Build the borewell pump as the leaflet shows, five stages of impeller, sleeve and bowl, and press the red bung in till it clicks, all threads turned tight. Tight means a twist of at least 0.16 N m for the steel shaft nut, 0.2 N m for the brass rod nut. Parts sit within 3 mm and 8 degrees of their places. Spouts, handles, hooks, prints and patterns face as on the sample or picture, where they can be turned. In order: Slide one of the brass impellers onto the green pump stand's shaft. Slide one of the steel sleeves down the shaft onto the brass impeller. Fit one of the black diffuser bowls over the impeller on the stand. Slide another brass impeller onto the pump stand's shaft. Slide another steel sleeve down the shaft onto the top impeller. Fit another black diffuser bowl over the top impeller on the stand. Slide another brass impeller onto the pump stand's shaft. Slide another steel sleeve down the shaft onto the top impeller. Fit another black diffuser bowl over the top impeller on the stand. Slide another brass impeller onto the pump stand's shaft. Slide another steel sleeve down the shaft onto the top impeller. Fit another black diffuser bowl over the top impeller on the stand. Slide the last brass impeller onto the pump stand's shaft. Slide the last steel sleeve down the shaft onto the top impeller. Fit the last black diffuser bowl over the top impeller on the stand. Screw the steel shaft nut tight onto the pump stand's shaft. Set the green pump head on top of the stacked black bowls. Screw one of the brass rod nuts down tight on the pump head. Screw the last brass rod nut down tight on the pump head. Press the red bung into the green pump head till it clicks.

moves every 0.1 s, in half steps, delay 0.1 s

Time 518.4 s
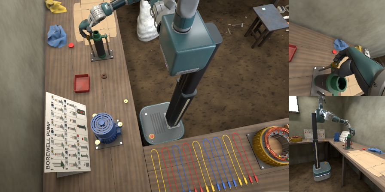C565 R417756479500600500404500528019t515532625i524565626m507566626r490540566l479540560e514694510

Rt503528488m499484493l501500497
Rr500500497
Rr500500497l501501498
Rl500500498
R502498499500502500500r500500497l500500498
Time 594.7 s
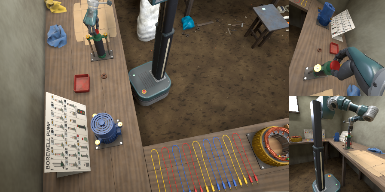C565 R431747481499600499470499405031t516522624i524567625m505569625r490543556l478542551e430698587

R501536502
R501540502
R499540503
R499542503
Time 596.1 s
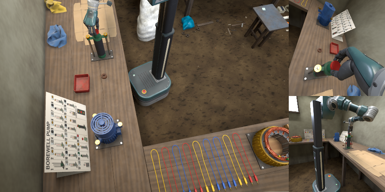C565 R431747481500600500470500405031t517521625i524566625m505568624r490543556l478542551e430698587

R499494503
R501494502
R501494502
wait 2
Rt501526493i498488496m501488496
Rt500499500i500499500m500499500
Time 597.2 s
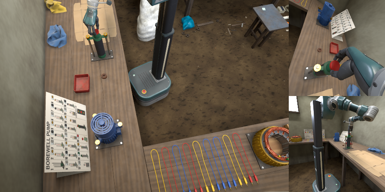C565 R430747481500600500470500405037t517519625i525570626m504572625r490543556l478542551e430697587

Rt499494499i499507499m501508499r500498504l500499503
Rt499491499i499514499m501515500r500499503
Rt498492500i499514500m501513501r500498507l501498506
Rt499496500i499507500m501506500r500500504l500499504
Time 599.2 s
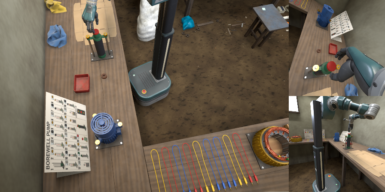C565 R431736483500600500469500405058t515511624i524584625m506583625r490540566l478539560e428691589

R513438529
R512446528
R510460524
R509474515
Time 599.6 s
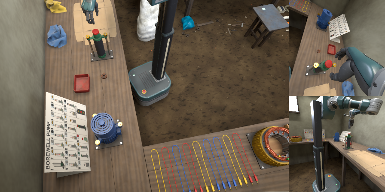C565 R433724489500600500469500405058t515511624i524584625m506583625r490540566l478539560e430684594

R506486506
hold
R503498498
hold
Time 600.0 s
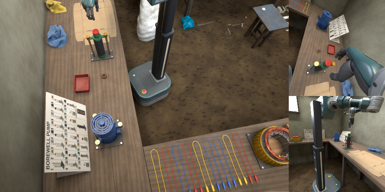C565 R433721491500600500470500405058t515511624i524584625m506583625r490540566l478539560e430683595

hold
hold
hold
hold
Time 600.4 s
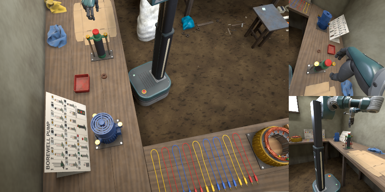C565 R433721491500600500470500405058t515511624i524584625m506583625r490540566l478539560e430683595

hold
hold
hold
hold
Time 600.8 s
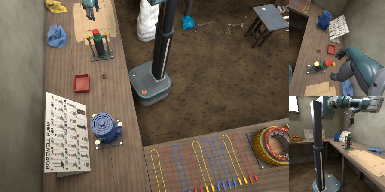C565 R433721491500600500470500405058t515511624i524584625m506583625r490540566l478539560e430683595

done
